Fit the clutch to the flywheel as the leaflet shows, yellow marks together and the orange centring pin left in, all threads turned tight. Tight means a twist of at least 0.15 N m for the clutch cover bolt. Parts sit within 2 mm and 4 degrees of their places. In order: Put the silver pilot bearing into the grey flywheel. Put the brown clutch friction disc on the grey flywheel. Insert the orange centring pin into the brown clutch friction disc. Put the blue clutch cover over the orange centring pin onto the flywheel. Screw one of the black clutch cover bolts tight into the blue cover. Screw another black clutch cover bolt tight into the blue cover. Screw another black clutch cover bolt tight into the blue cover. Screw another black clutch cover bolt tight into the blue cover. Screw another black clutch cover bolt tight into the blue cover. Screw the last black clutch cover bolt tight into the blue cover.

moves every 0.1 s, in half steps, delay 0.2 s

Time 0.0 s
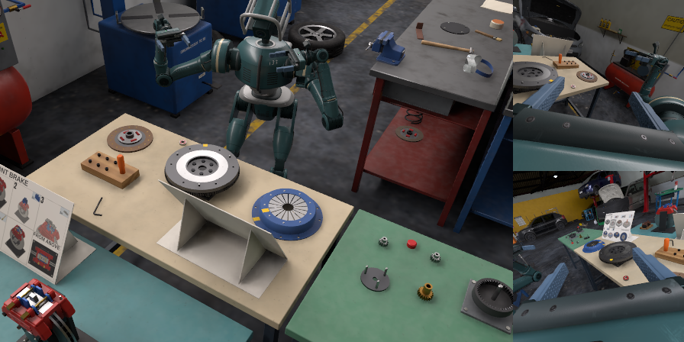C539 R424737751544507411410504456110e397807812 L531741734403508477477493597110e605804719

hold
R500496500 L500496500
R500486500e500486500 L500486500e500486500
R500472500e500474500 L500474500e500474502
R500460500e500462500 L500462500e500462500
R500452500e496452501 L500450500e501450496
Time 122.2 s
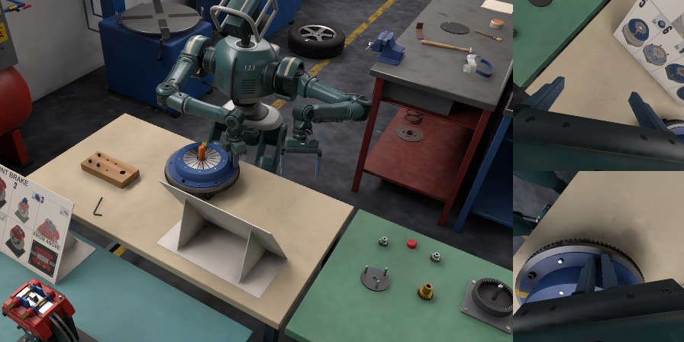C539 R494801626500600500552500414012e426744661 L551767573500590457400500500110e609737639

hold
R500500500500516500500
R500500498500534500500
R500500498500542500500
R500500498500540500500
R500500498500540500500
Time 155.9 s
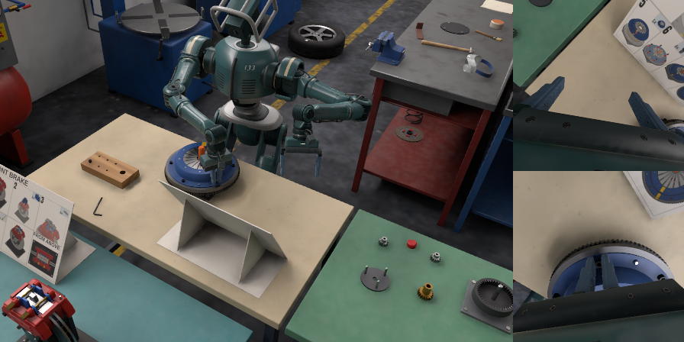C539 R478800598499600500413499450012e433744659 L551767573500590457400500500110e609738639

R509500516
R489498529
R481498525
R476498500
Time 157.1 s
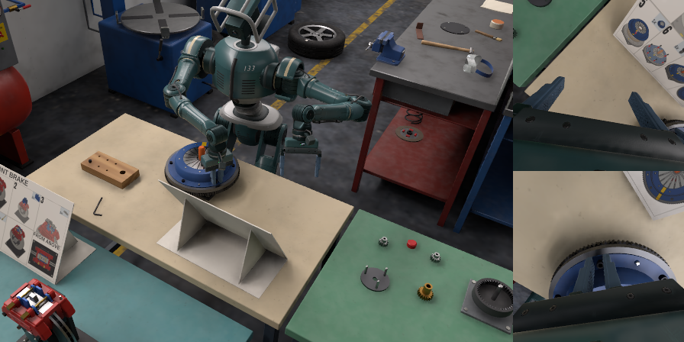C539 R478800599499600499413498450016e434744659 L550768572500591458400500500110e609738639

R488500478
R504500466
R519500475
R522500500
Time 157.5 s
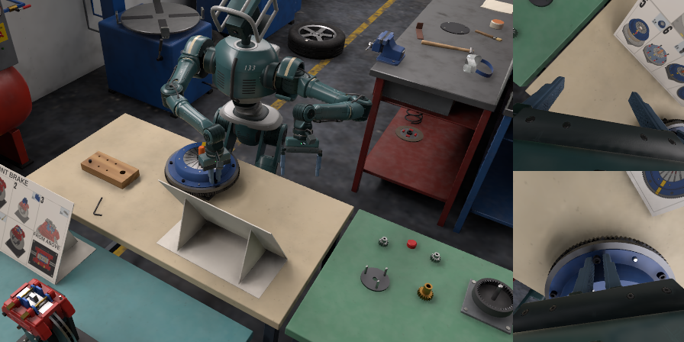C539 R477800599500600500414500449017e431744660 L551767573500590457400500500110e609738639

R508500526
R492500537
R479500525
R476500500
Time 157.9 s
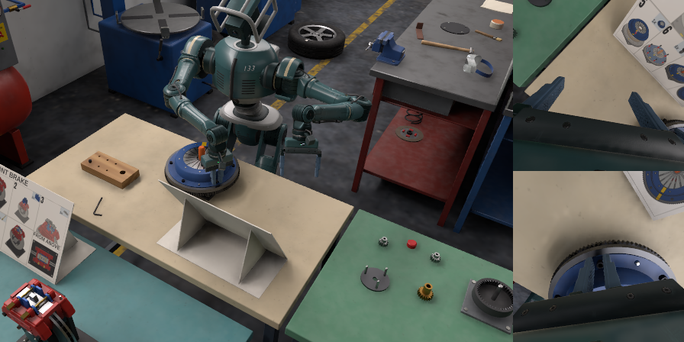C539 R478800599499600499413498450016e433744659 L550768572500591458400500500110e609738639

R488500478
R504500466
R516500476
R522500500
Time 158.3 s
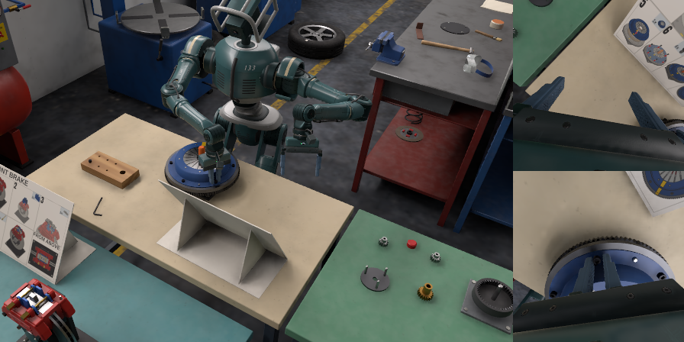C539 R477800598500600500414500449017e431744660 L551767573500590457400500500110e609738639

R508500526
R492500537
R479500525
R478500498
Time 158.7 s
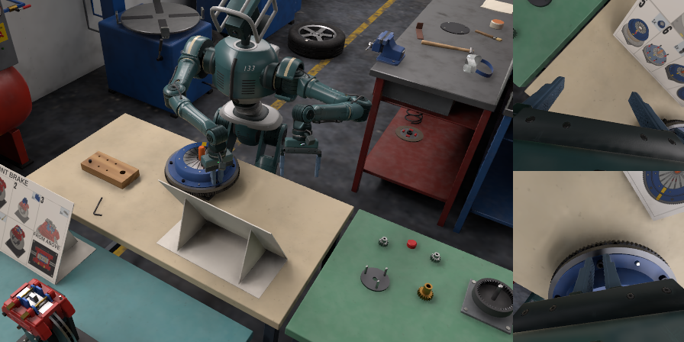C539 R478800599499600499413498450016e433744659 L550768572500591458400500500110e609738639

R486500477
R502500468
R506500479
R504502501
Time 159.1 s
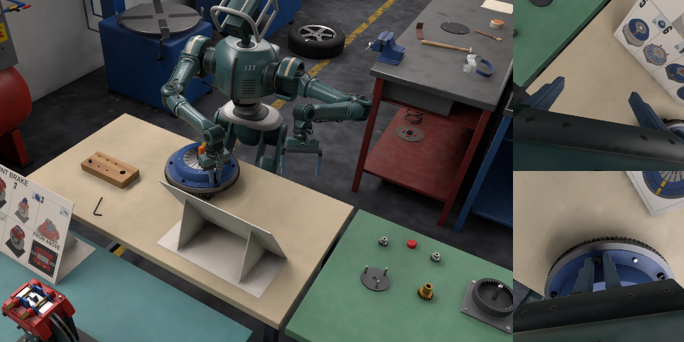C539 R477800599500600500414500449017e431744660 L551767573500590457400500500110e609738639

R498502510
R499500506
hold
R502500500
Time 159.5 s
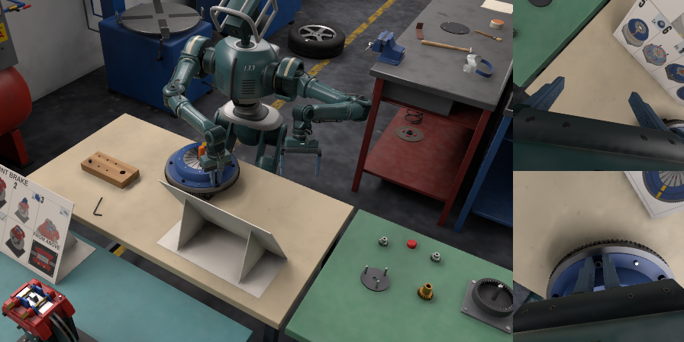C539 R477801598499600500413499450015e433744659 L550767573500590457400500500110e609738639

R502500500
R511498496
R519498495
R510498514
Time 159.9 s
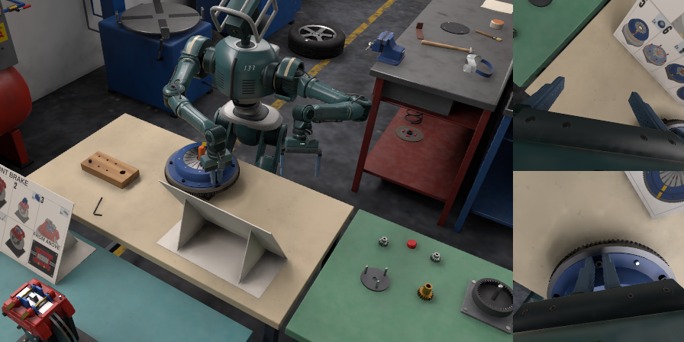C539 R478801598499600500413499450015e433744659 L550767573500590457400500500110e609738639

R492498533
R479500527
R475500502
R486500477
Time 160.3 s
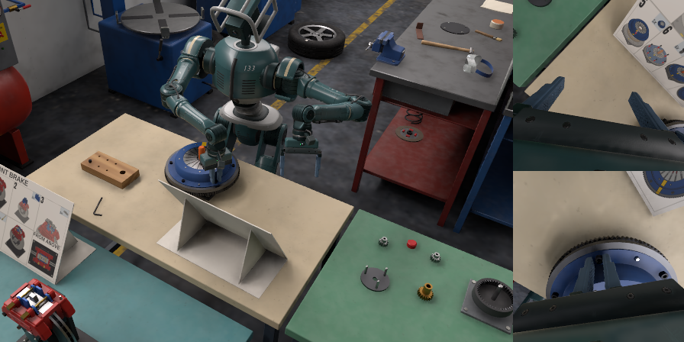C539 R477800600499600498413498450016e430744660 L550768572500591458400500500110e609738639

R503500462
R519502473
R523502498
R507500528
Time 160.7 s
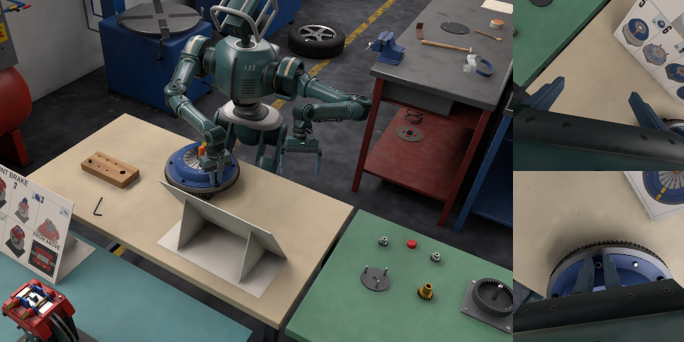C539 R478800597500600500414500449016e434744659 L551767573500590457400500500110e609738639

R489498543
R476498532
R476500500
R488500478
